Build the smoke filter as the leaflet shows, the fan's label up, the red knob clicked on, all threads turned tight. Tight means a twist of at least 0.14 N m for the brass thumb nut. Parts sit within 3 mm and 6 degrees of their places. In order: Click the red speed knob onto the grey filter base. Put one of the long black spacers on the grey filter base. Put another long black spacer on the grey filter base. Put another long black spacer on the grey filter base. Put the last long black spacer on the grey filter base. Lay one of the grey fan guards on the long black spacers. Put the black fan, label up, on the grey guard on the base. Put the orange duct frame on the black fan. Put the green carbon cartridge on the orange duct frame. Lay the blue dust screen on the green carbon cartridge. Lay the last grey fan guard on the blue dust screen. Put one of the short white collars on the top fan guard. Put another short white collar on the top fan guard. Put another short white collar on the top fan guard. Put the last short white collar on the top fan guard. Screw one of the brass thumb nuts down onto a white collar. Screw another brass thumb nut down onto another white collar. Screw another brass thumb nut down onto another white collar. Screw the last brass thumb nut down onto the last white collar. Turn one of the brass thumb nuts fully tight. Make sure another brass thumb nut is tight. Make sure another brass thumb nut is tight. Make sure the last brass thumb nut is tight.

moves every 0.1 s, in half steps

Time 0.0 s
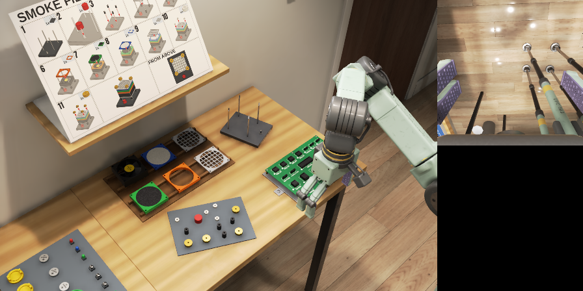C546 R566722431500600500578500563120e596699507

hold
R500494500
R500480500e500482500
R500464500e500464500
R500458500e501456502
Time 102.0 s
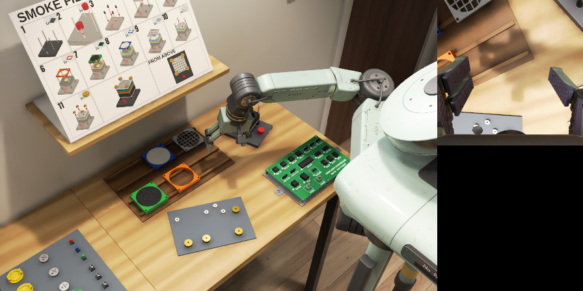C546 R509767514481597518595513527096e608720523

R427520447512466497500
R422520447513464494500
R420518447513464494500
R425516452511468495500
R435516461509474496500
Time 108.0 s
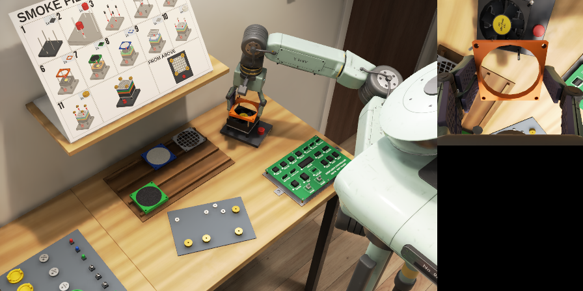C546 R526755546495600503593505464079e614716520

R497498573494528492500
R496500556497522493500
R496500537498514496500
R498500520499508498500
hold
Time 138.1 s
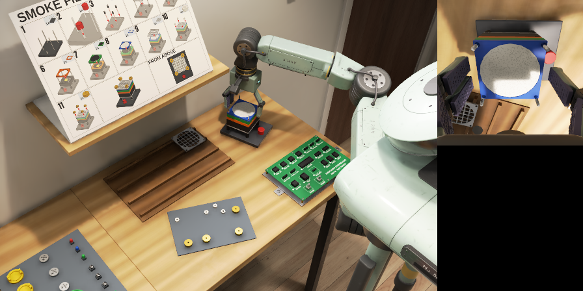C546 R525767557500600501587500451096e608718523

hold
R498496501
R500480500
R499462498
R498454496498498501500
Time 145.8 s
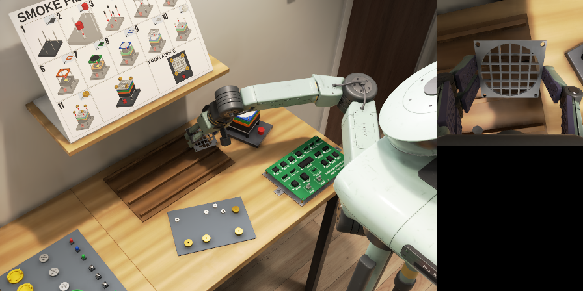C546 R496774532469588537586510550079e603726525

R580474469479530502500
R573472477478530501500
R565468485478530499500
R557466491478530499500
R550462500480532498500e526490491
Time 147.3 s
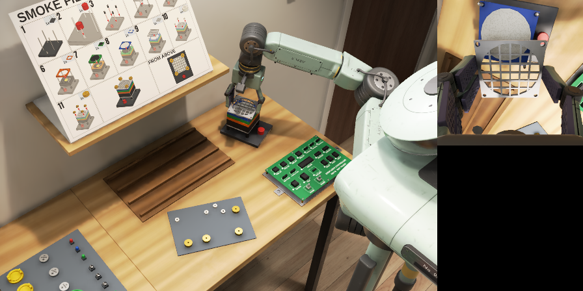C546 R525755549495600505592506462079e611718522

R503498547492522492500
R503498536494516496500
R501500522497510497500
R500500511499506498500
hold
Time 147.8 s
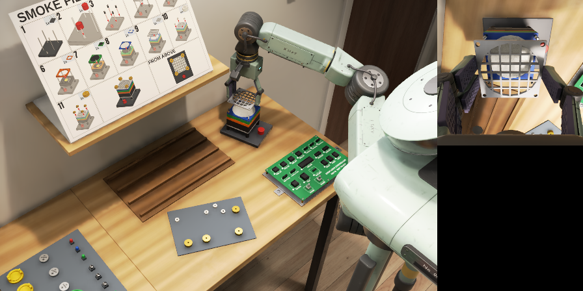C546 R525755557500600500587500450079e605717523

hold
hold
R500512500
R501522497
R501526497
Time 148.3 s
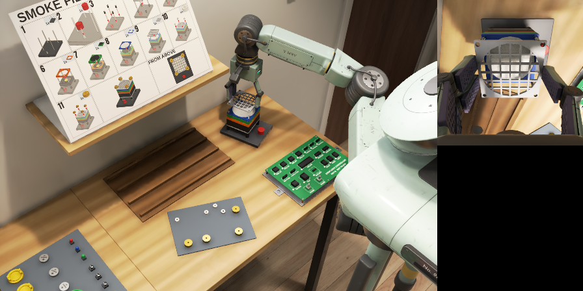C546 R525758557500600500587500450079e606718523

R500522500500498500500
R500516500
R500512500
R500510500
R500510500
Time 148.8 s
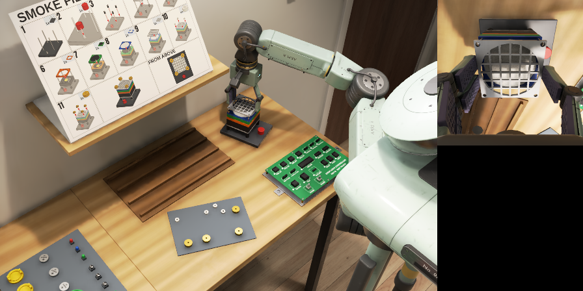C546 R525761557500600500587500451079e607721524

R500512500
R500514500
R498510501
R498506501
R498504501
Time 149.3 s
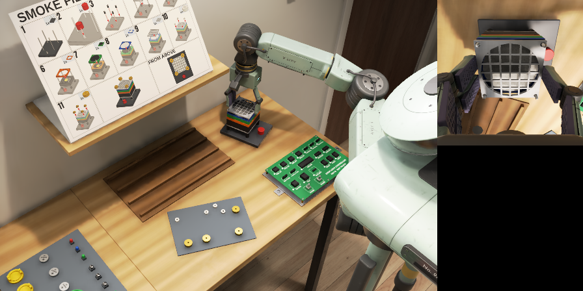C546 R525764557500600500587500451079e607722524

R499504498
R501502497
R502502499500502500500
R503502501
R501502502
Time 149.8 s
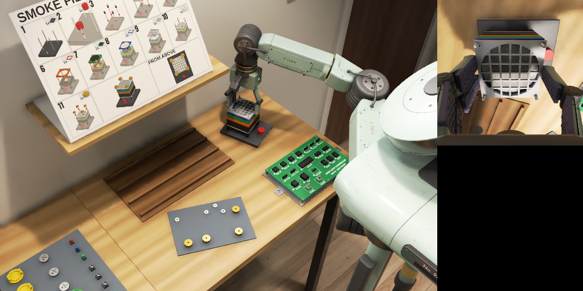C546 R526764557500600500587500450079e607722524

hold
R500502500
R500504500500498500500
R500506500
hold
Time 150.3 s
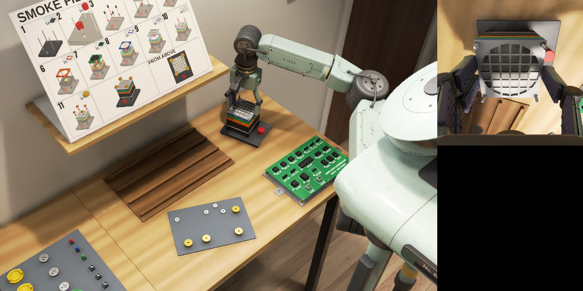C546 R525765557500600500587500451079e607723524

hold
R500502500500500500516
hold
hold
hold
hold
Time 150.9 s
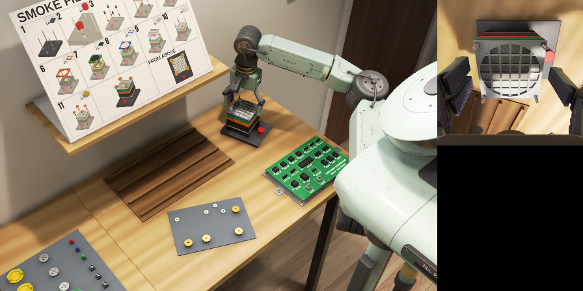C546 R525766557500600500587500451096e608723524

hold
R500496500
R500478500
R501458497500500500460
R505440491500500500460
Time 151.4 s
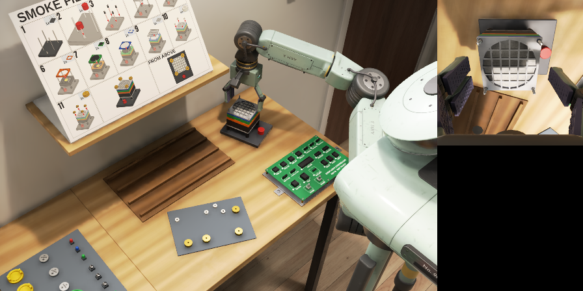C546 R526760557500600500587500451096e607721524

R514436481500500500460
R528452459
R541476439500502500500
R544492415500502500460
R539498400498502501460
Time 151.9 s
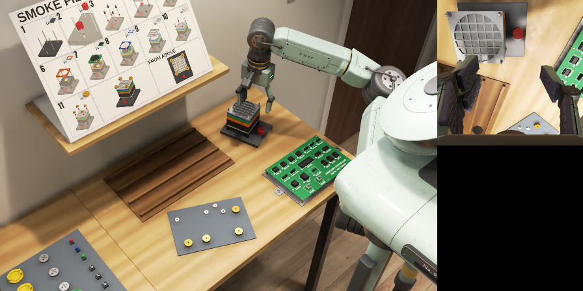C546 R533751545500600501587501450076e617715520

R526504389497500499460
R507510386497500499460
R486518386497500499464
R472524390497502499500
R459530396
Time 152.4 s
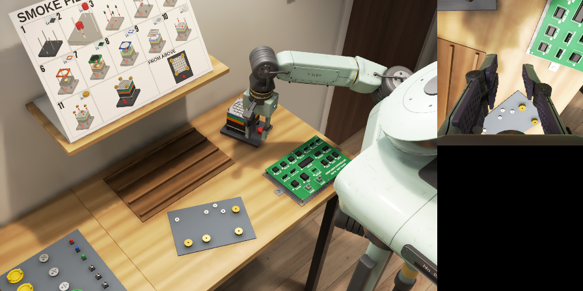C546 R534754516500600501586501450031e622713517

R450534395
R445536404
R440540408
R432542414498502501500e408508520
R425542417e392526523
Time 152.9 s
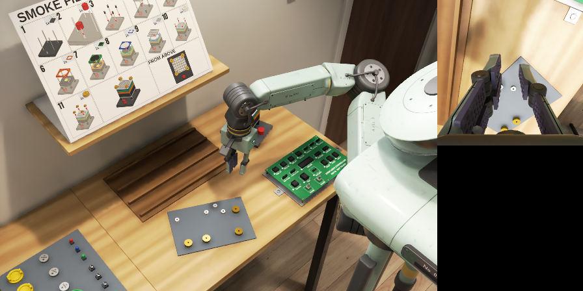C546 R517765489501600501586500449023e603711521

R423544422e391522515
R425546428
R433544435
R444540446499502503500
R461530460
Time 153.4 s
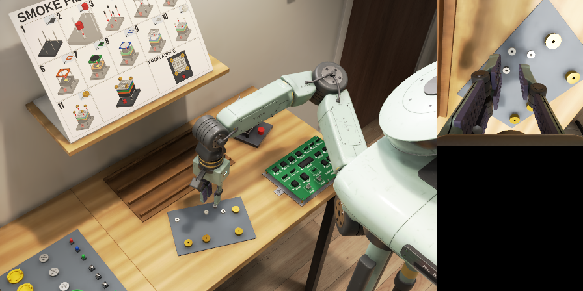C546 R501775473501600501586500448023e577714521

R475520474
R486510489
hold
hold
hold
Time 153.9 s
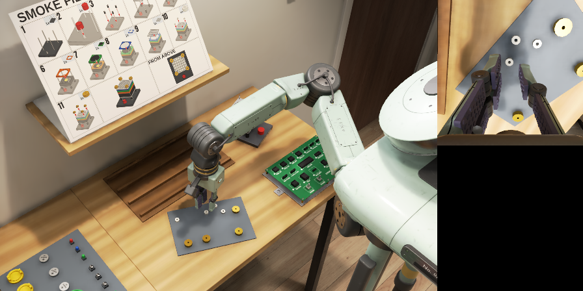C546 R498778470500600500585500448023e572715521

R500512500
R498524501
R498530501
R498528501
R499524498
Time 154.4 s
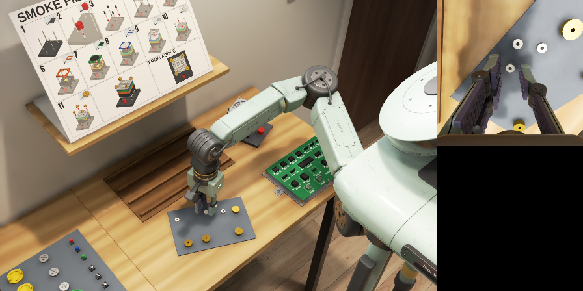C546 R497784470500600500585500448023e572717521

R500518500
R500510500
hold
hold
R500500500500500500485
hold
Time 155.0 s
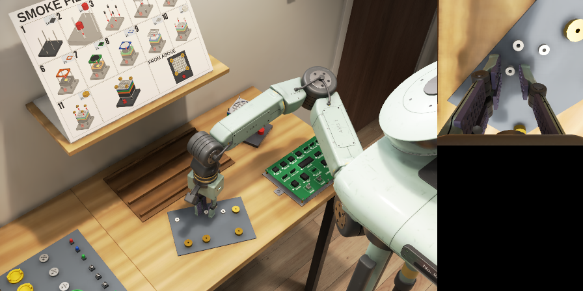C546 R497786470500600500585500448022e571718521

hold
hold
hold
hold
R500496500500500500497
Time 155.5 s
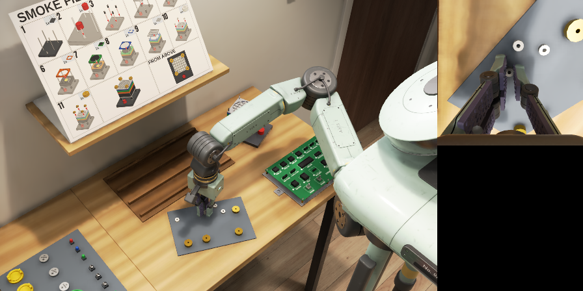C546 R497786470500600500585500448008e571718521

R500480500
R503458501
R510440509
R521432517
R541442534
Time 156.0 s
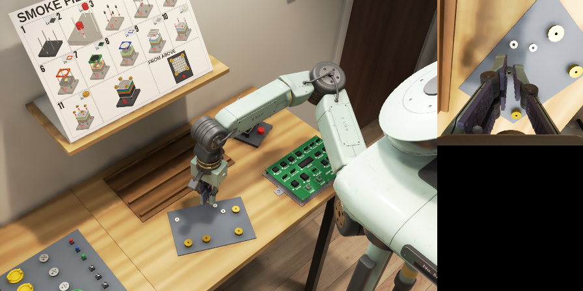C546 R499775472499600500585501448007e576713521

R560458548
R575468561
R582472569
R580474574
R576474580
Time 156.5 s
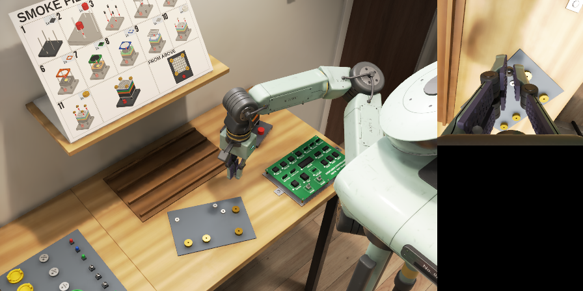C546 R520765489499600500585501448007e601714522

R566474587
R557476595
R547476599
R540476603
R531476606e535478480
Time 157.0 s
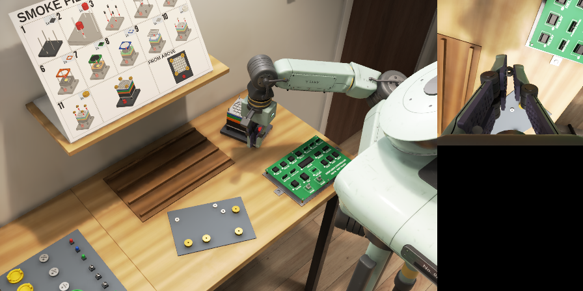C546 R532758511499600500585501448007e620719520

R522478610e519472483
R513478614e499482494
R502484615
R489488611
R482492610
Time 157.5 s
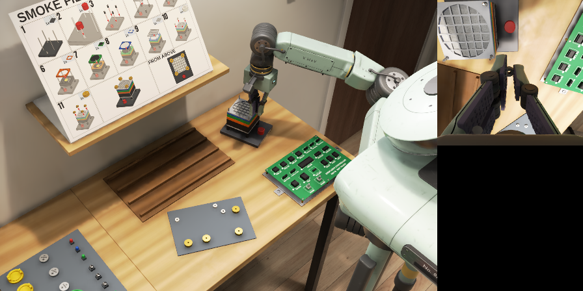C546 R534753543500600499585500448007e619716519

R471498609
R461504602
R454506590
R454506575
R461504552
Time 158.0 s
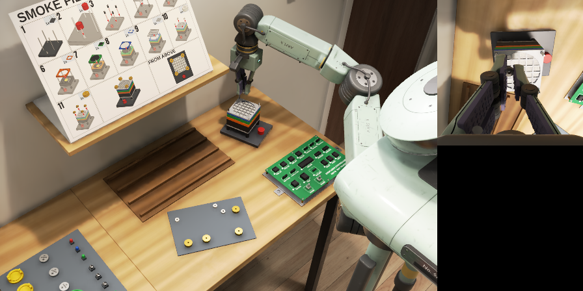C546 R525753566500600499585499448007e601717523

R474502531
R485502515
hold
hold
hold
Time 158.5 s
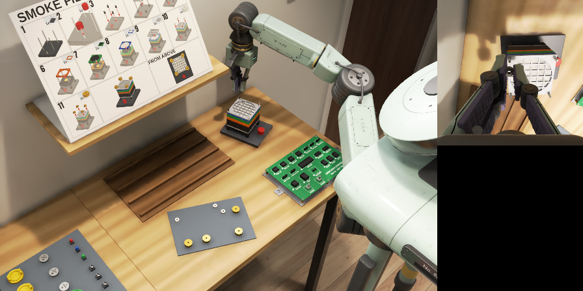C546 R522754569500600500585500448007e596717524

R500512500
R500524500
R500528500
R500524500
R500518500
